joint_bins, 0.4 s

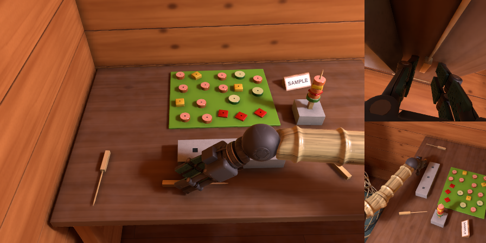R joints 74 12 86 102 84 37 -14, 566 360 34, -12 76 -64, -99 -16 0, 36. Torso joints 658. Base. Camera 121 263 725, 68 15 -72, 18 -98 -4

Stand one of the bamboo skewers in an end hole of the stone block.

128 128 128 127 129 128 127 0 128 128 128 128
